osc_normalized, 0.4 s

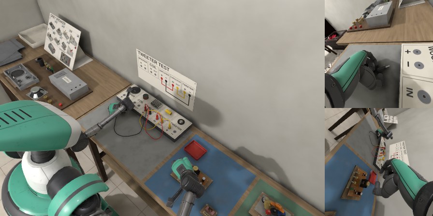R 437 -320 1000, 49 0 -87, 15 98 9, 16, tips 17 25 106, 17 69 107, 6 43 74, -10 40 66, -21 39 60. L 558 317 798, 28 20 -94, 56 -83 -1, 16, tips 17 -25 107, 17 -69 107, 6 -43 74, -10 -40 66, -21 -39 59. Base. Camera 6 -599 1940, 49 47 -73, 70 -72 1

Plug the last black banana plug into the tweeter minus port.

[0.000, 0.000, 0.000, 0.000, 0.000, 0.000, 0.67, 0.000, 0.000, 0.000, 0.000, 0.000, 0.000, 0.000, 0.000, 0.000, 0.000, 0.000, 0.000, 0.000, 0.000, 0.000, 0.001, -0.001, -0.015, 0.000, 0.000, 0.000, 0.75, 0.002, -0.031, -0.005, 0.000, 0.031, 0.000, 0.000, 0.000, 0.000, 0.000, 0.000, 0.000, 0.000, 0.000, 0.000, 0.000, 0.000, 0.000]
